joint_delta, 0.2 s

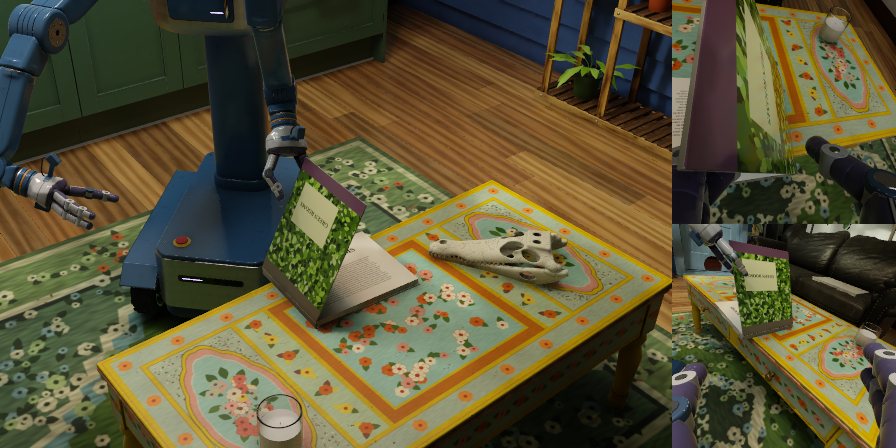R joints 84 11 45 73 -84 -68, 621 -112 216, 2 96 -28, 96 5 26, 126, tips 0 -75 146, 12 74 147, -12 74 147. L joints 113 -4 133 16 64 118, 476 269 202, 68 23 -70, 51 -83 22, 36, tips 0 27 146, 12 -26 147, -12 -26 147. Torso joints 535. Camera 1998 587 1181, -82 -12 -56, -15 99 1

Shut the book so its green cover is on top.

Rt500500500i500500500m500500500 L455580506472562538499t500500500i500500500m500500500
